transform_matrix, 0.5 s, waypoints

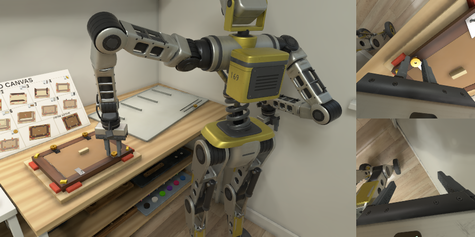R 113 -308 -16, -1 -20 -98, 11 -97 20, 110. L 91 492 64, 0 0 -100, 42 91 0, 31. Base. Camera -733 581 637, 81 -35 -46, -38 -92 4
right matrix: 0.994 0.108 -0.015 0.113 0.103 -0.974 -0.201 -0.308 -0.036 0.198 -0.980 -0.016; gripper: 0.110
left matrix: -0.906 0.424 0.003 0.091 0.424 0.906 0.001 0.492 -0.003 0.003 -1.000 0.064; gripper: 0.031
base: 0.000 0.000 0.000

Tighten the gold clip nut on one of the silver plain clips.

right matrix: 0.994 0.105 -0.017 0.112 0.100 -0.975 -0.198 -0.308 -0.038 0.195 -0.980 -0.015
left matrix: -0.930 0.368 0.003 0.091 0.368 0.930 0.000 0.492 -0.003 0.001 -1.000 0.064; gripper: 0.000
